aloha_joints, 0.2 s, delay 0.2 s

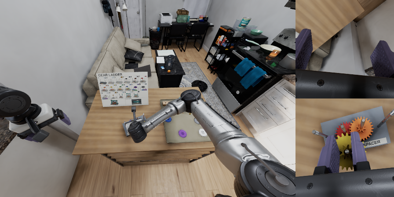R joints 66 39 -93 120 20 -94 -77, 506 -168 161, 67 -23 -71, -33 -95 1, 21. L joints 96 29 -86 85 95 -97 56, 585 137 376, 0 0 -100, 0 100 0, 94. Torso joints 465. Base. Head -40 50. Camera 219 -49 750, 49 -41 -77, -64 -77 0
[1.683, 0.504, -1.503, 1.479, 1.658, -1.701, 0.984, 1.00, 1.145, 0.674, -1.631, 2.088, 0.353, -1.643, -1.346, 0.23, 0.465, 0.000, 0.000, 0.000, -0.697, 0.872]

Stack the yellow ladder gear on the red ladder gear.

[1.683, 0.504, -1.503, 1.478, 1.658, -1.701, 0.984, 1.00, 1.152, 0.675, -1.624, 2.061, 0.361, -1.618, -1.362, 0.00, 0.465, 0.000, 0.000, 0.000, -0.696, 0.872]
